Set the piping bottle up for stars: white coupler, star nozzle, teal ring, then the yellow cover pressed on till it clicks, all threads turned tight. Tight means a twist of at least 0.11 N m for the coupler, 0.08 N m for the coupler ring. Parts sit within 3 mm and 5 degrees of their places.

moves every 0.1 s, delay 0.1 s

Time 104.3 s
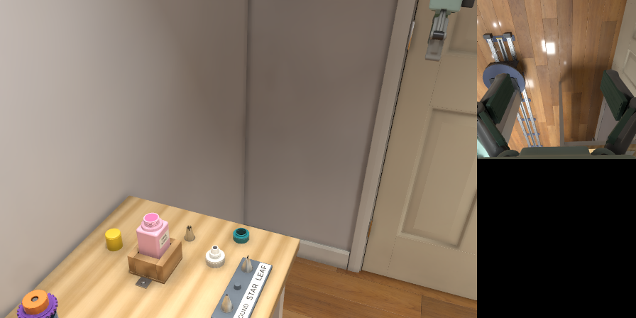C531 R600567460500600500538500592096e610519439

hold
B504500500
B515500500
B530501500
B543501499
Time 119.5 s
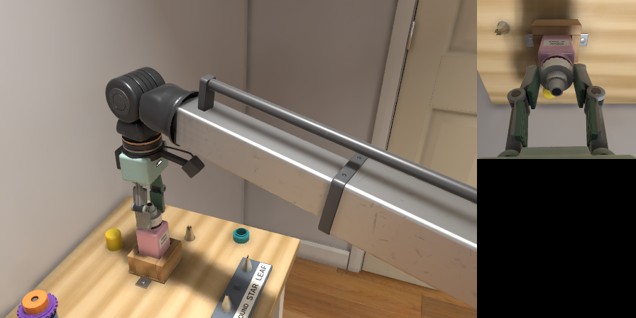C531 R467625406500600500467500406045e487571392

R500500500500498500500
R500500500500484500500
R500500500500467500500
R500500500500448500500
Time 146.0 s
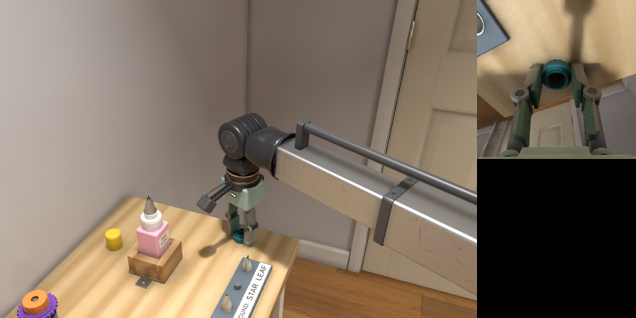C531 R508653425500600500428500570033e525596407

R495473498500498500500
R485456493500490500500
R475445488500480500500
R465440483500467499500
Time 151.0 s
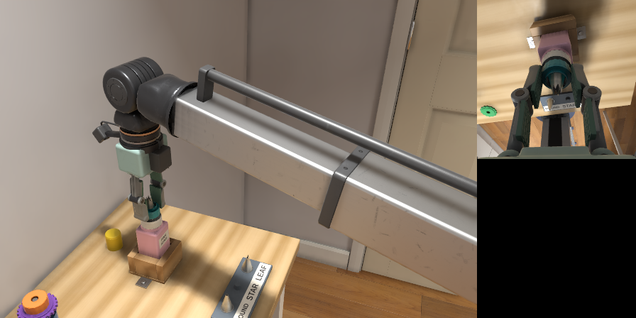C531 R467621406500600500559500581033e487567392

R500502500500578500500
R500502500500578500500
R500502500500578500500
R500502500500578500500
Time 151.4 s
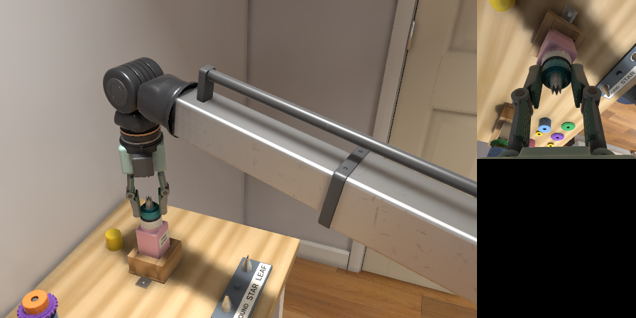C531 R467621406500600500600500506033e487567392

R500502500500578500500
R500502500500578500500
R500502500500578500500
R500502500500578500500
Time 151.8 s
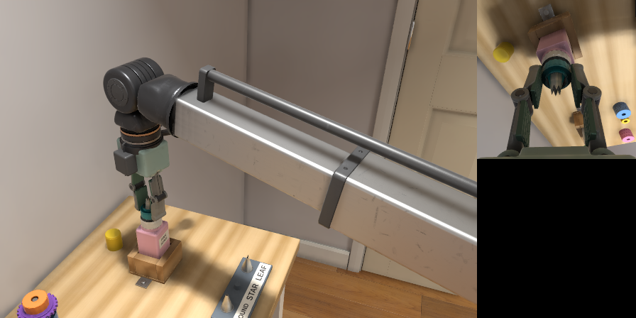C531 R467621406500600500568500427033e487567392

R500502500500576500500
R500502500500564500500
R500502500500548500500
R500502500500529500500
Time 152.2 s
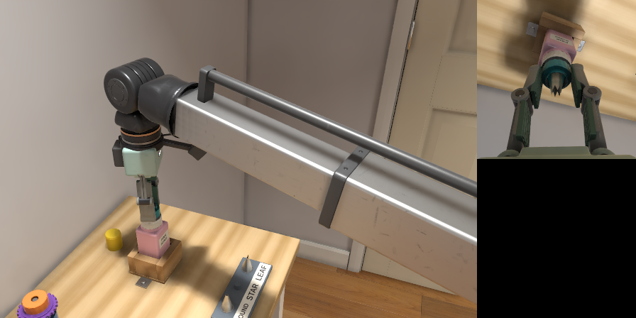C531 R467621406500600500492500400033e487567392

hold
hold
hold
hold
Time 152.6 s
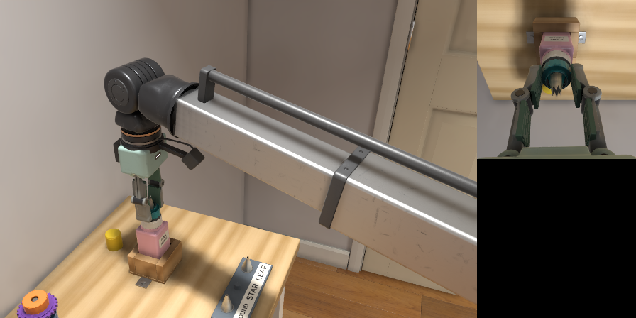C531 R467621406500600500468500405033e487568392

R500500500
hold
hold
hold
R500500500500500500510
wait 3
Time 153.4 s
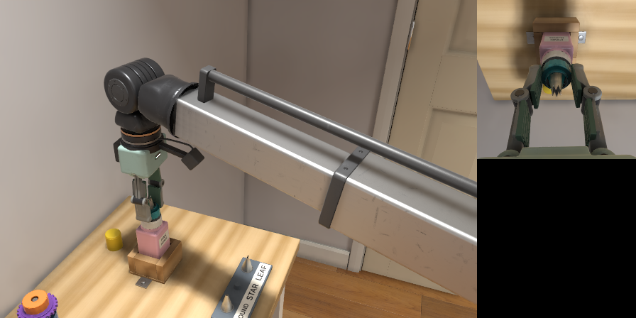C531 R467621406500600500467500406039e487567392

R500500500500499500500
R500501500500487500500
R500501500500470500500
R500501500500451500500
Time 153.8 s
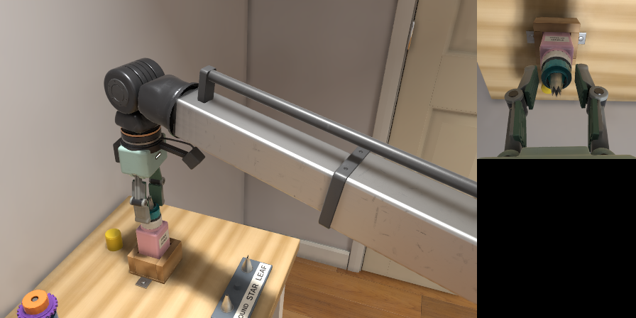C531 R467621406500600500470500405043e487567392

R500500500500437500500
R500500500500429500500
R500500500500425500500
R500499500500424500500
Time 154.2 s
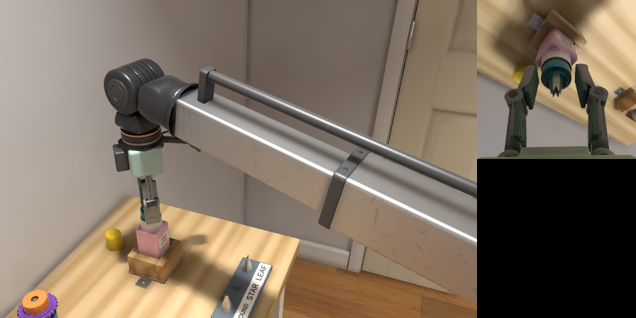C531 R467621406500600500542500409043e487568392

R500499500500424500500
R500499500500424500500
R500500500500424500500
R500500500500423500500
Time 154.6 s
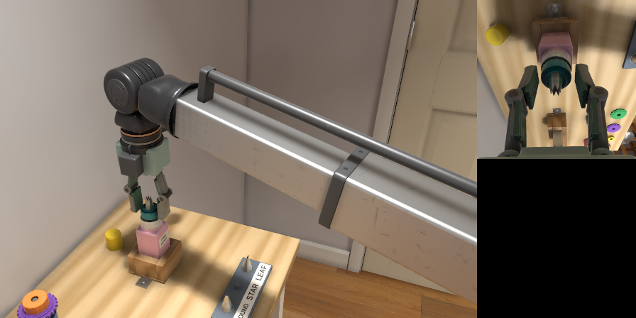C531 R467621406500600500596500473043e487567392

R500500500500423500500
R500500500500424500500
R500500500500424500500
R500500500500424500500
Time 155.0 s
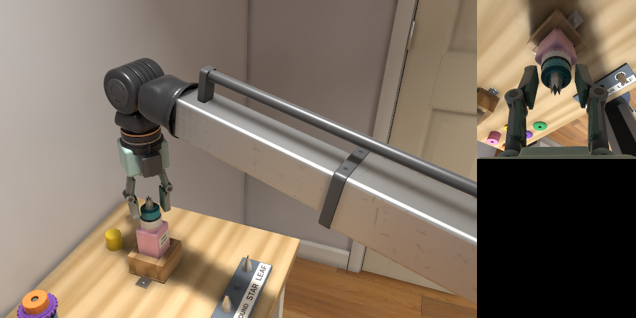C531 R467621406500600500583500556043e487567392

R500500500500425500500
R500500500500439500500
R500500500500458500485
R500500500500478500500
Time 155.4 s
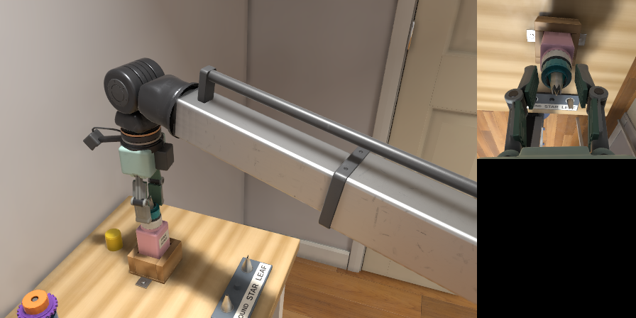C531 R467621406500600500525500597043e487567392

R500500500500490500500
hold
hold
hold
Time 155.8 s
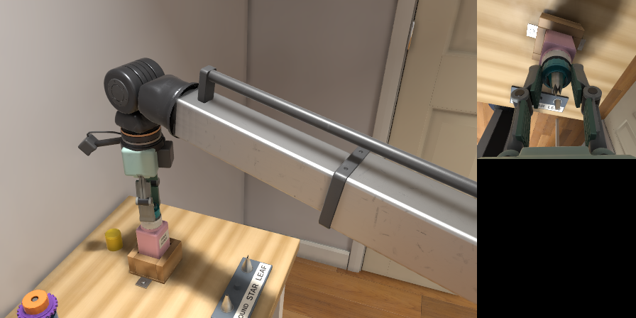C531 R467621406500600500506500600033e487567392

R500500500500517500500
R500500500500534500500
R500501500500553500500
R500501500500564500500
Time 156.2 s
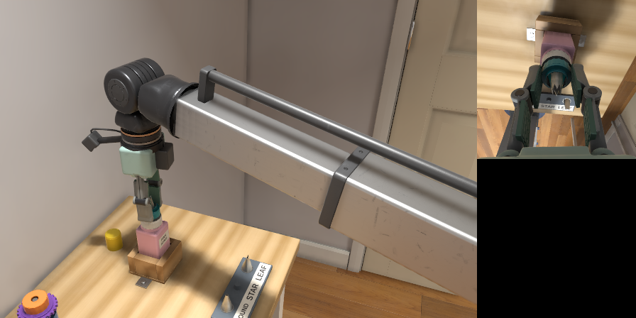C531 R467621406500600500520500598033e487567392

R500501500500570500500
R500501500500573500500
R500501500500574500500
R500501500500575500500
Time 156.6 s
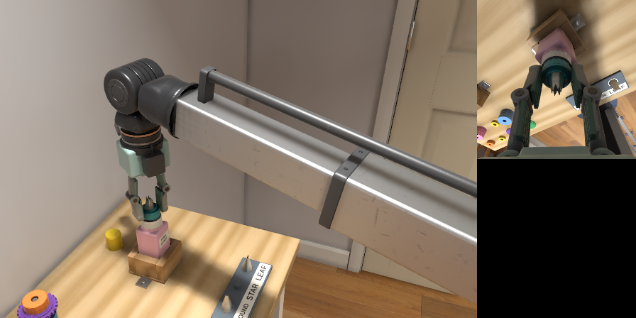C531 R467621406500600500587500549033e487568392

R500501500500575500500
R500501500500574500500
R500501500500574500500
R500501500500574500500
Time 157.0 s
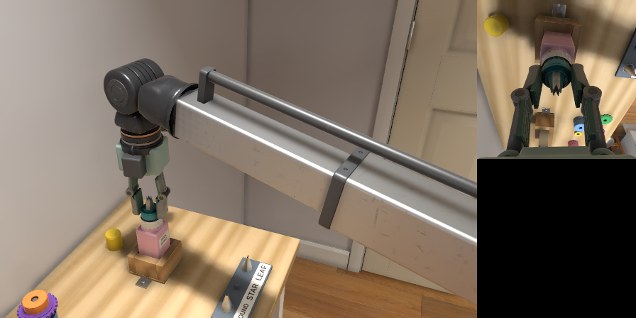C531 R467621406500600500594500467033e487568392

R500501500500575500500
R500501500500575500500
R500501500500574500500
R500501500500572500500
